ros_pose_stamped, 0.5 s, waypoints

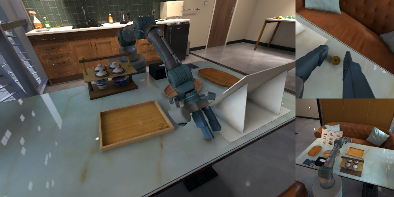R 900 -310 783, 70 -14 -70, -9 -99 10, 45. Base. Camera 988 -703 1187, -60 57 -56, 71 71 -3
pose: {position: {x: 0.9000, y: -0.3101, z: 0.7832}, orientation: {x: 0.922, y: -0.025, z: 0.381, w: 0.063}}
gripper: {position: 0.0450}
base: {forward: 0.0000, left: 0.0000, turn_left: 0.000}

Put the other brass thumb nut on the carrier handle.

pose: {position: {x: 0.9000, y: -0.3073, z: 0.7612}, orientation: {x: 0.922, y: -0.025, z: 0.381, w: 0.063}}
gripper: {position: 0.0456}
base: {forward: 0.0004, left: -0.0007, turn_left: 0.000}
